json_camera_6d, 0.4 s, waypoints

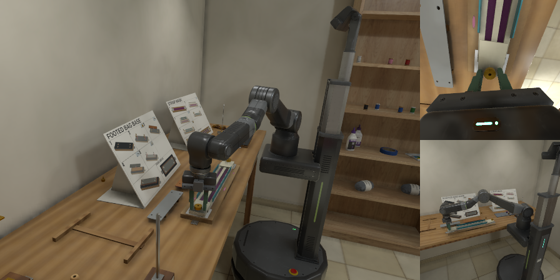R -40 226 979, -6 95 31, 100 8 -4, 33. Base. Camera 571, 6 -95 -31
{"arm": {"position": [-0.040, 0.226, 0.979], "rotation": [0.063, -0.311, 0.948, 0.996, 0.076, -0.042], "gripper": 0.033}, "base": [0.000, 0.000, 0.000]}

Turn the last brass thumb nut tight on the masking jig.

{"arm": {"position": [-0.040, 0.225, 0.979], "rotation": [-0.736, -0.252, 0.629, 0.675, -0.192, 0.713], "gripper": 0.033}, "base": [0.000, 0.000, 0.000]}
